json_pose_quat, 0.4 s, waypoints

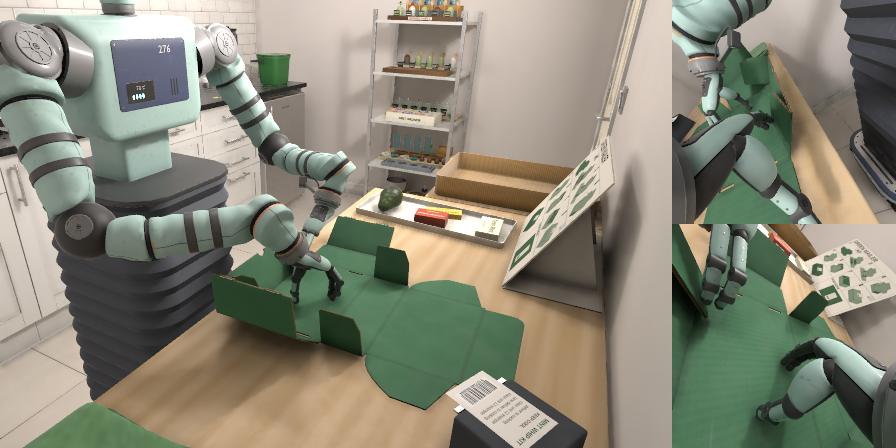R 470 -35 16, -2 -4 -100, 67 74 -4, 60, tips 13 3 104, 17 75 105, 4 76 105. L 366 118 20, -18 0 -98, -22 98 4, 81, tips 13 31 89, 18 -111 89, 3 -111 91. Base. Camera 855 -722 528, -40 82 -41, 89 45 2
{"right": {"position": [0.470, -0.035, 0.016], "rotation": [0.003, -0.360, -0.933, 0.022], "gripper": 0.060, "thumb": [0.013, 0.003, 0.104], "index": [0.017, 0.075, 0.105], "middle": [0.004, 0.076, 0.105]}, "left": {"position": [0.366, 0.118, 0.020], "rotation": [0.088, 0.110, -0.990, -0.008], "gripper": 0.081, "thumb": [0.013, 0.031, 0.089], "index": [0.018, -0.111, 0.089], "middle": [0.003, -0.111, 0.091]}, "base": [0.000, 0.000, 0.000]}

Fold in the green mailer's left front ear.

{"right": {"position": [0.468, -0.036, 0.009], "rotation": [0.011, -0.358, -0.933, 0.033], "gripper": 0.061, "index": [0.017, 0.076, 0.105], "middle": [0.005, 0.078, 0.107]}, "left": {"position": [0.366, 0.119, 0.019], "rotation": [0.088, 0.108, -0.990, -0.006], "index": [0.019, -0.110, 0.089]}}
